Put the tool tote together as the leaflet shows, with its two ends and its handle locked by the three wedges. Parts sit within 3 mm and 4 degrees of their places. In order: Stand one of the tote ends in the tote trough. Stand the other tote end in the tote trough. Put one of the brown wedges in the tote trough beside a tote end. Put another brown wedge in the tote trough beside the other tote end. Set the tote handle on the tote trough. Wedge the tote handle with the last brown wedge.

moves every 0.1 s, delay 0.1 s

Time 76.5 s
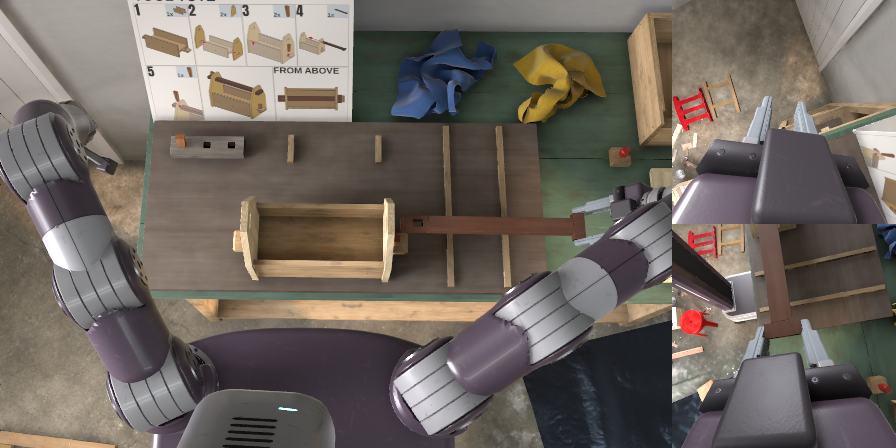C573 R601804339435576500500500600047e595717308 L365803372450585514551516585034e409697328

R494499499
R491499499
R489499500
R487498500
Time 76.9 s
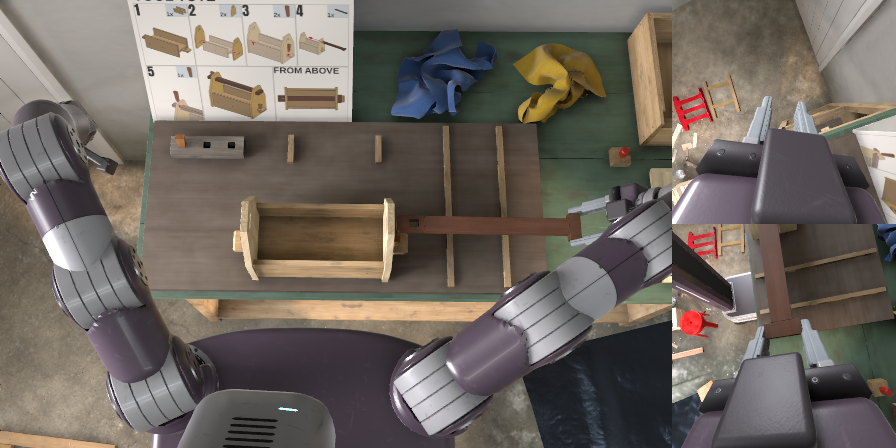C573 R599804339435576500500500600047e594715308 L365803372450585514551516585034e409697328

R483499499
R477498500
R470498500
R463498500
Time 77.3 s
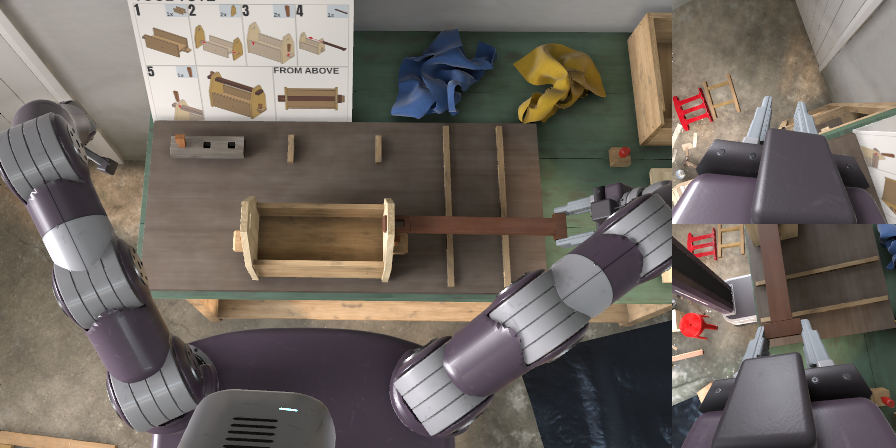C573 R592804339435576500500500600047e590711309 L365803372450585514551516585034e409697328

R456498501
R452498501
R450498501
R450499501
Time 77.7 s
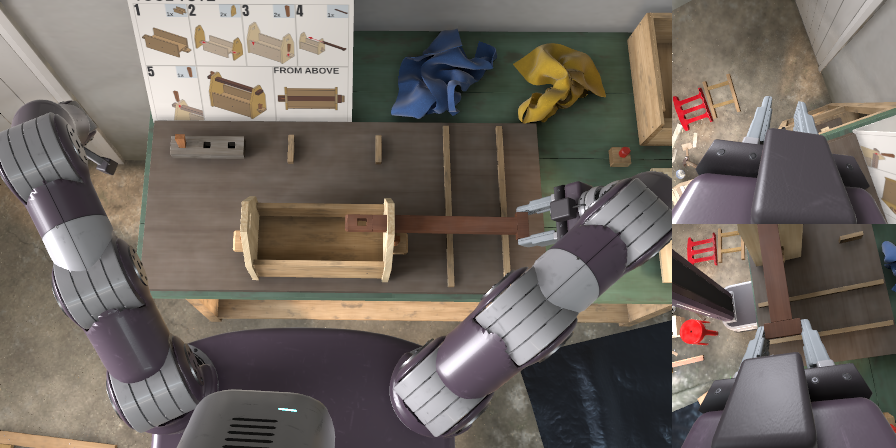C573 R574804339436577500500500600047e582703311 L365803372450585514551516585034e409697328

R451499500
R452498500
R455498501
R460498501
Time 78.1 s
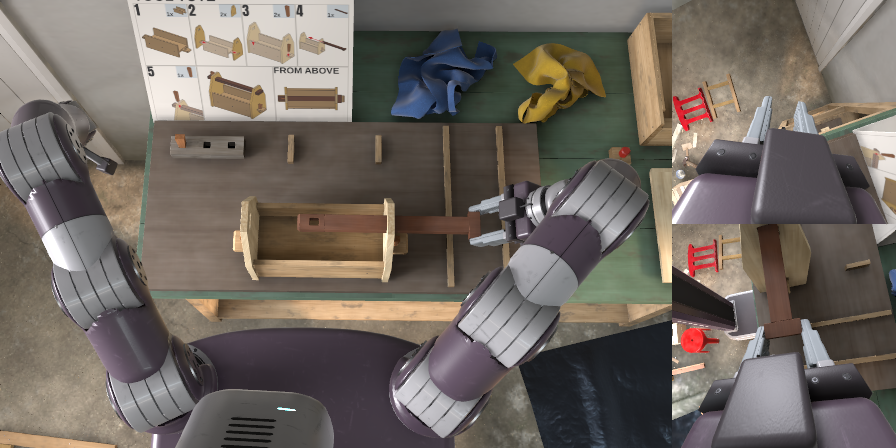C573 R553804339436577500500500600047e572698314 L364803372450585514551516585034e409697328

R469499500
R479499499
R488499499
hold
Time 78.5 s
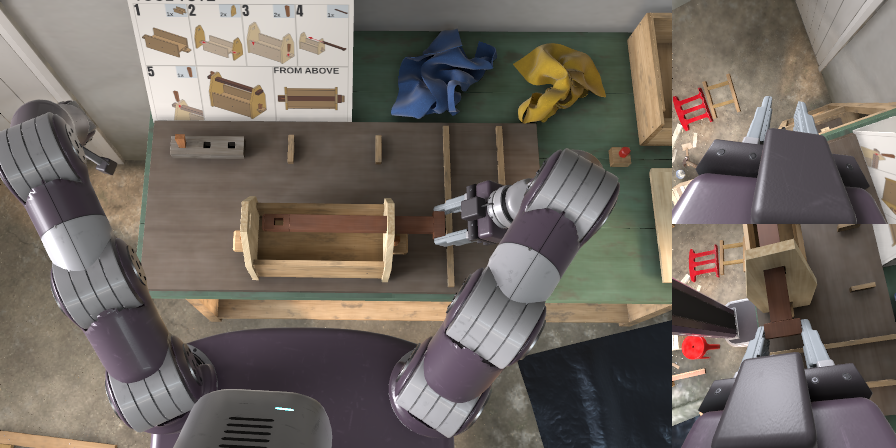C573 R540804339436577500500500600047e564695316 L364803372450585514551516585034e409697328

hold
R500499499
hold
hold
R498499499
